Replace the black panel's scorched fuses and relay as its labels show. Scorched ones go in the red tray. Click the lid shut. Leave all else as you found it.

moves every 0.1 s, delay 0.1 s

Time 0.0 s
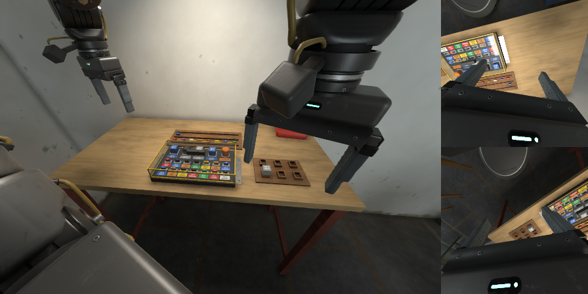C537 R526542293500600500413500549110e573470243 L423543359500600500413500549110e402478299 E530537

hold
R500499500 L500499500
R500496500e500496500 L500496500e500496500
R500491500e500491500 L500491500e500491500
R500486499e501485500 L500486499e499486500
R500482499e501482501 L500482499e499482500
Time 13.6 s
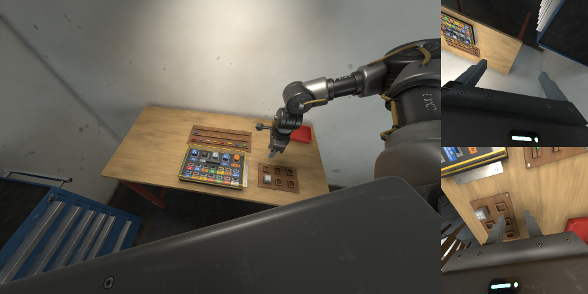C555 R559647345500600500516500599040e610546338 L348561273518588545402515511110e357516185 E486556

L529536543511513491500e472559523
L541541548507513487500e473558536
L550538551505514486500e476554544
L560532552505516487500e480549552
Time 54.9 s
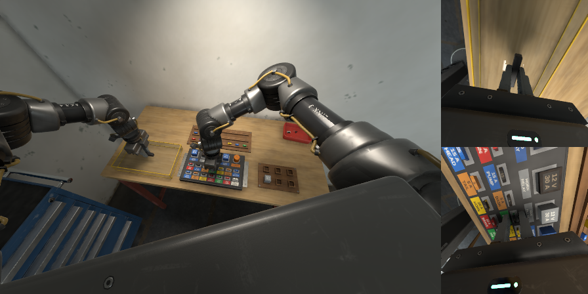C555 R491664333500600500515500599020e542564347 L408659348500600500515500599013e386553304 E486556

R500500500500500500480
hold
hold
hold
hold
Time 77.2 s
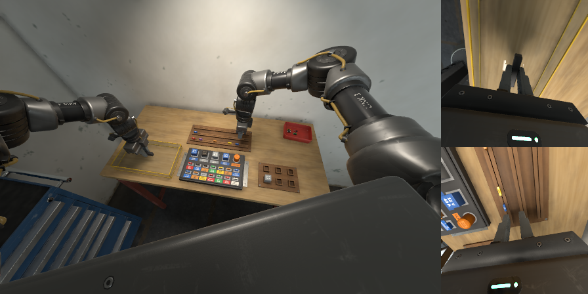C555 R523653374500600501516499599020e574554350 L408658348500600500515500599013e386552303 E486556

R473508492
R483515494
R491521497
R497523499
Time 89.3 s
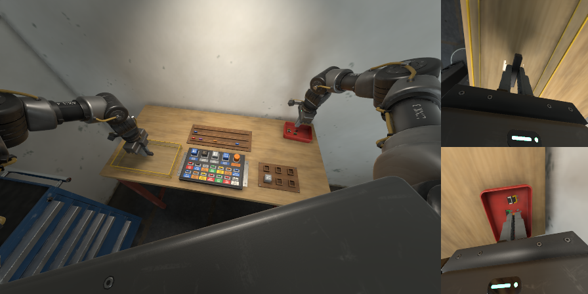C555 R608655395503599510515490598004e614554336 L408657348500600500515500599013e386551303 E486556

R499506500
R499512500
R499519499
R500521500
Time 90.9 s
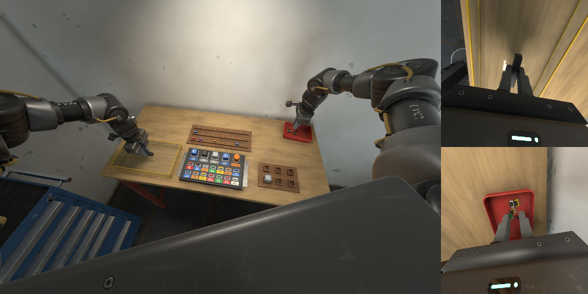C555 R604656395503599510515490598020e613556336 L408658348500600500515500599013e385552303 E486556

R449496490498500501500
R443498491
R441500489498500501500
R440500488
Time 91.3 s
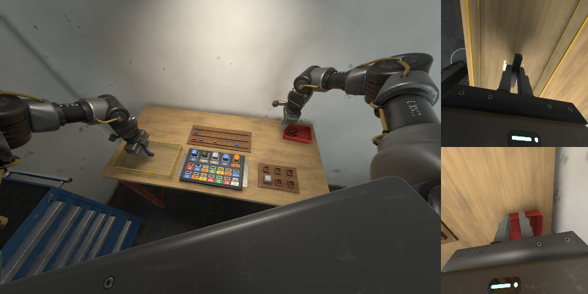C555 R581654391502600508515492599020e606553340 L408659348500600500515500599013e386553303 E486556

R441499488498500500500
R441499489
R440500489498500501500
R441500489
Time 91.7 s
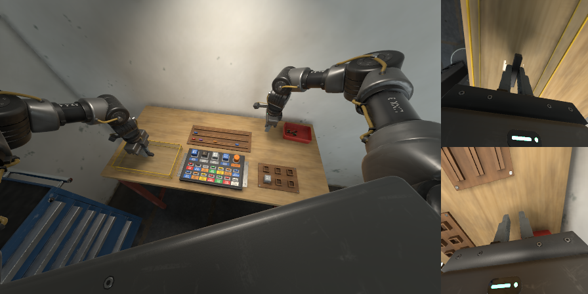C555 R561654387502600506515493599020e597554344 L408659348500600500515500599013e386553304 E486556

R442500489498500501500
R441499488e457501511
R440499488498500501500
R440499489
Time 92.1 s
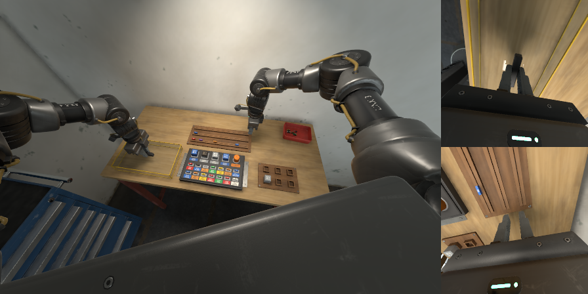C555 R537655382502600504515496599020e582556348 L408659348500600500515500599013e386553303 E486556

R441500489499500501500
R442500489499500501500
R442499489498500501500
R444500489
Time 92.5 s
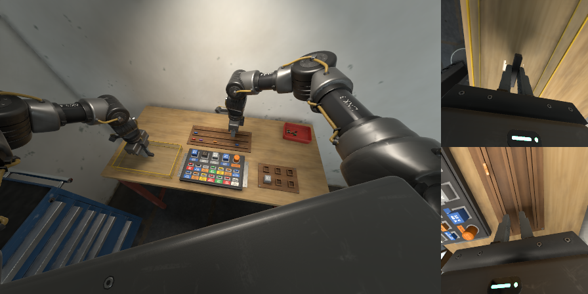C555 R514655378500600502515498599020e564557350 L408659348500600500515500599013e386553303 E486556

R450501490
R460503491499500500500
R473508494
R483514497
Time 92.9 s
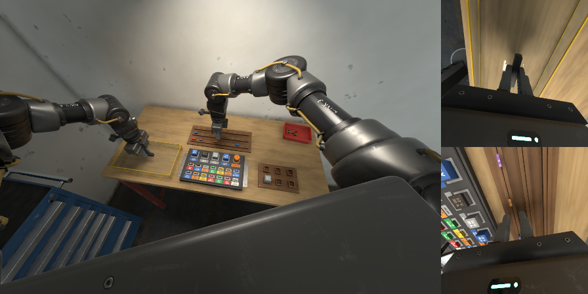C555 R495656374500600500515500599020e544560348 L408659348500600500515500599013e386553304 E486556

R492521498
R497523499
R499523500
R500520500
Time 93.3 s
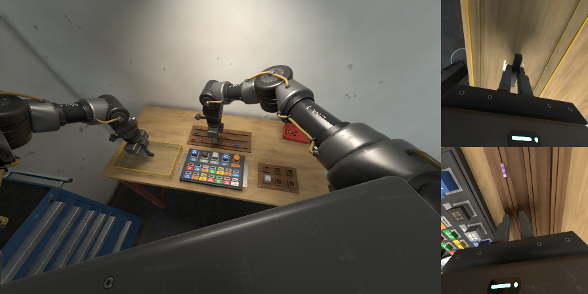C555 R492663374500600500515500599020e539565346 L408659348500600500515500599013e386553303 E486556

R500512500
hold
hold
hold
hold
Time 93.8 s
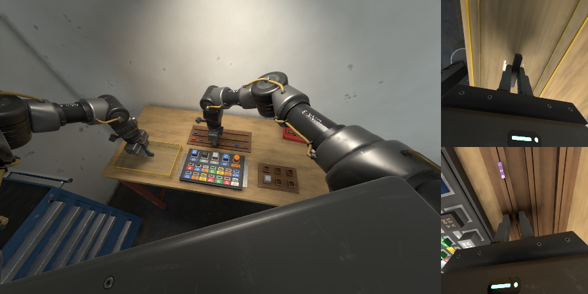C555 R492668374500600500515500599020e538569345 L408659348500600500515500599013e386553304 E486556

hold
hold
R501499499
hold
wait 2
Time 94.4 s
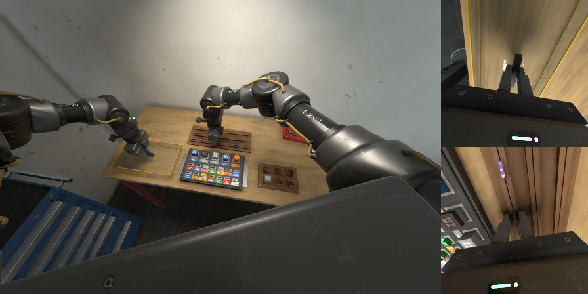C555 R493668373500600500515500599020e538568345 L408659348500600500515500599013e386553304 E486556

R500500500500500500480
hold
hold
hold
R501498500
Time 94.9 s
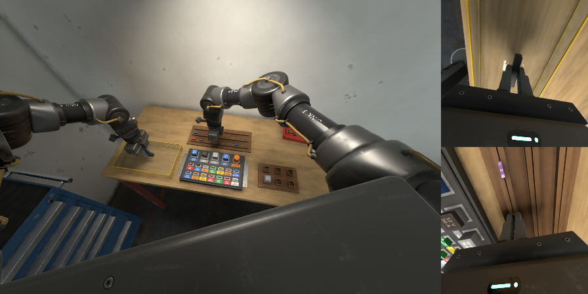C555 R493668374500600500515500599004e538569345 L408659348500600500515500599013e386553304 E486556

R501492500
R500484500
R500474499
R500468497
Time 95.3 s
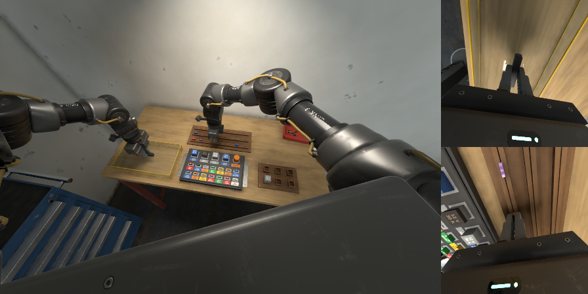C555 R493662373500600500515500599004e540565346 L408659348500600500515500599013e386553303 E486556

R499468492
R496476484
R492486471
R489493460
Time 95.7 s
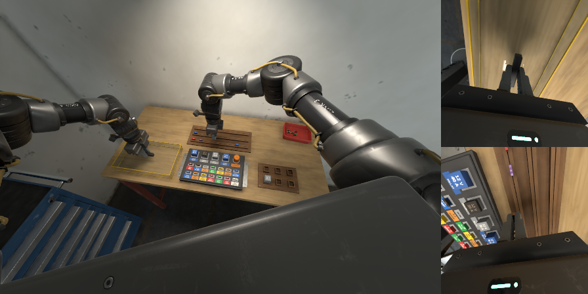C555 R491653370500600500515500599004e542559348 L408659348500600500515500599013e386553304 E486556

R487498450
R486499447e494502499
R485500447e488495497
R486500451e484494497
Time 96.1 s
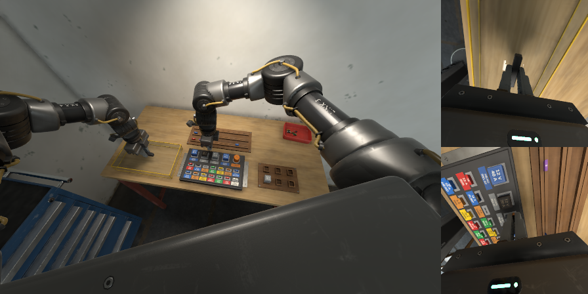C555 R486651351500600501515499599004e543558348 L408659348500600500515500599013e386552304 E486556

R489502460e485499496
R493508469e491507497
R495511482
R499519490
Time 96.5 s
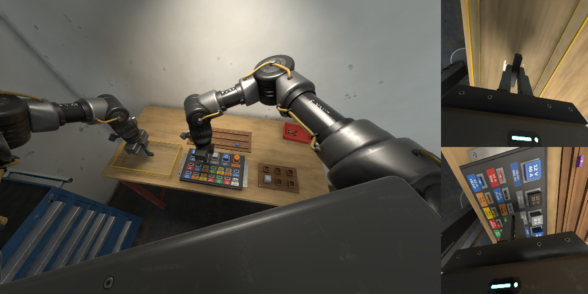C555 R483653336500600500515500599004e537558347 L408658349500600500515500599013e386552304 E486556

R499520496
R500518498
R500512499
hold
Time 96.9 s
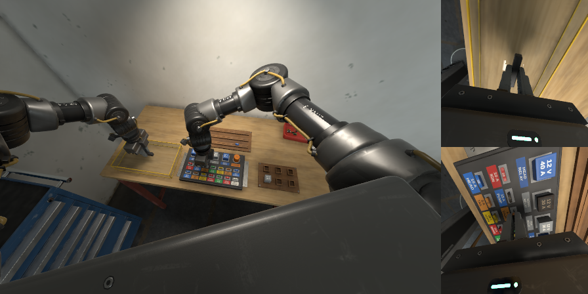C555 R482660334500600500515500599004e535563345 L408658348500600500515500599013e386552303 E486556

hold
hold
R500503500
R501507500
R503508499
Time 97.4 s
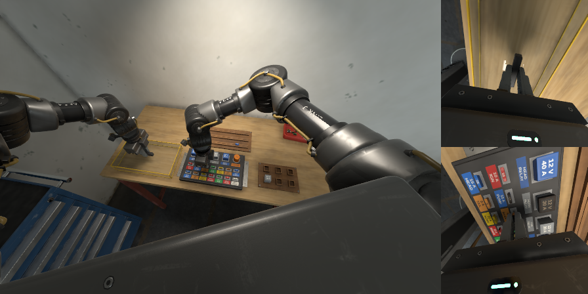C555 R482661334500600500515500599004e535564345 L408658348500600500515500599013e386552303 E486556

R504506499500500501500
R500506500
R496507500
R499508500
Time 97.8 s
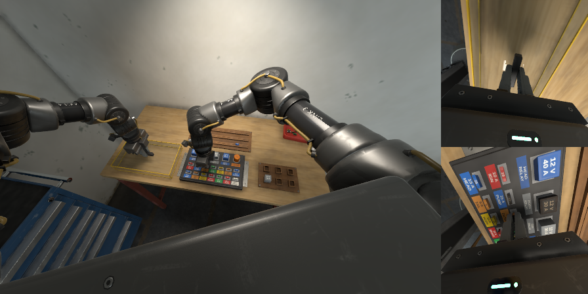C555 R482662335499600500515500599004e536565346 L408658348500600500515500599013e386552304 E486556

R504508499
R502510500
R500511500
hold
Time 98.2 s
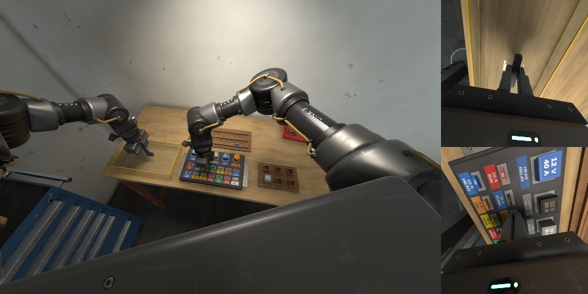C555 R482663335499600500515500599004e535566345 L408658348500600500515500599013e386552304 E486556

R500508500
R501503500
R501498500
R501497500
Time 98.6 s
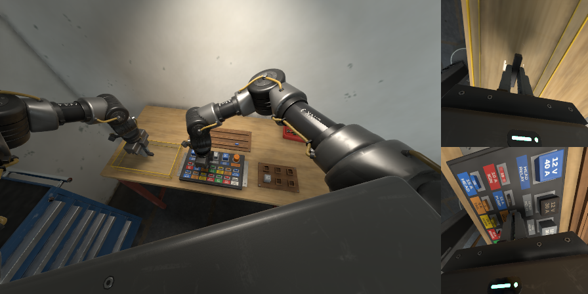C555 R482663335500600500515500599004e535566345 L408658348500600500515500599013e386552304 E486556

hold
hold
hold
hold
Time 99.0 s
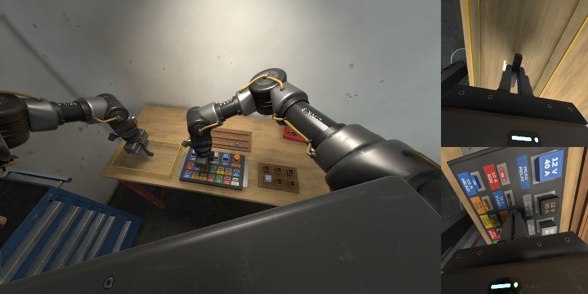C555 R482663334499600500515500599004e536566345 L408658348500600500515500599013e386552303 E486556

R500497500500500499516
hold
hold
hold
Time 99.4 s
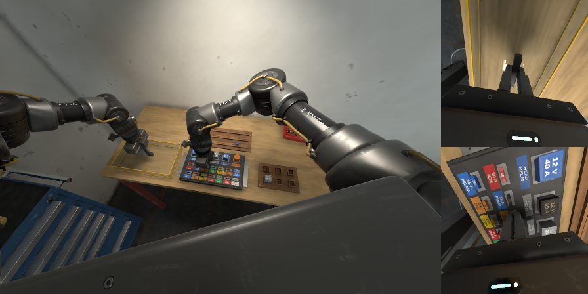C555 R482663334500600500515500599011e535566345 L408658348500600500515500599013e386552303 E486556

hold
hold
R500497499
R499490499
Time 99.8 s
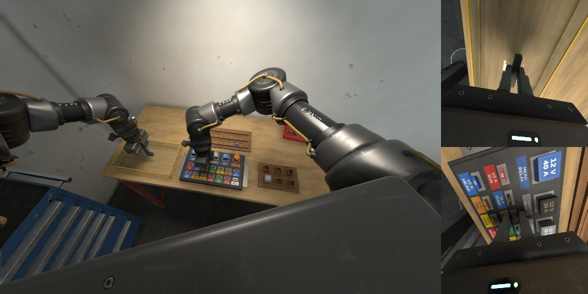C555 R482663334500600500515500599020e535566345 L408658348500600500515500599013e386552303 E486556

R493485501
R485487502
R479495502
R479504503
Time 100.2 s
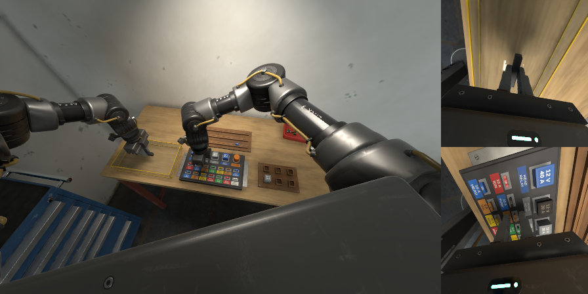C555 R478658335500600500515500599020e533563345 L408658348500600500515500599013e386552304 E486556

R484511503
R492515501
R498513500
hold
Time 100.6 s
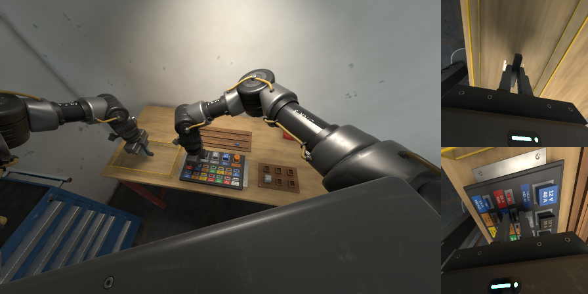C555 R473662336500600500515500599020e527565342 L408658348500600500515500599013e386552303 E486556

hold
hold
hold
R500500500500500500480
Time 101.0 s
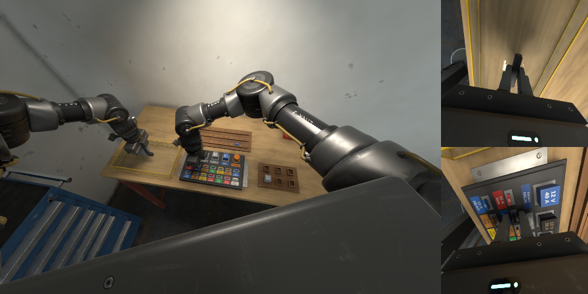C555 R473663336500600500515500599020e526566342 L408658348500600500515500599013e386552303 E486556

hold
hold
hold
hold
